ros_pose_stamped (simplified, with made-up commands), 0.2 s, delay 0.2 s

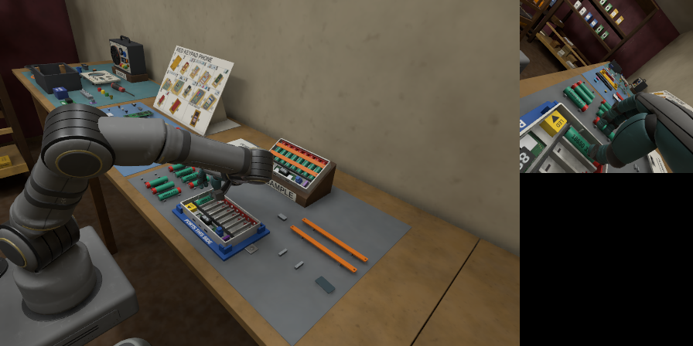R 414 -36 59, 0 34 -94, 0 94 34, 22, tips 12 22 104, 20 57 105, 6 57 106. Base. Camera 51 -585 508, 60 61 -52, 73 -68 6
pose: {position: {x: 0.4143, y: -0.0362, z: 0.0588}, orientation: {x: -0.001, y: 0.985, z: 0.174, w: 0.002}}
gripper: {position: 0.0225}
thumb: {thumb_x: 0.0125, thumb_y: 0.0220, thumb_z: 0.1045}
index: {index_x: 0.0201, index_y: 0.0568, index_z: 0.1052}
middle: {middle_x: 0.0055, middle_y: 0.0574, middle_z: 0.1055}
base: {forward: 0.0000, left: 0.0000, turn_left: 0.000}

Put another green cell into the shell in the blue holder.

pose: {position: {x: 0.4147, y: -0.0358, z: 0.0610}, orientation: {x: -0.002, y: 0.985, z: 0.175, w: 0.002}}
gripper: {position: 0.0222}
thumb: {thumb_x: 0.0126, thumb_y: 0.0213, thumb_z: 0.1045}
index: {index_x: 0.0198, index_y: 0.0564, index_z: 0.1052}
middle: {middle_x: 0.0054, middle_y: 0.0572, middle_z: 0.1056}
base: {forward: 0.0000, left: 0.0001, turn_left: 0.000}
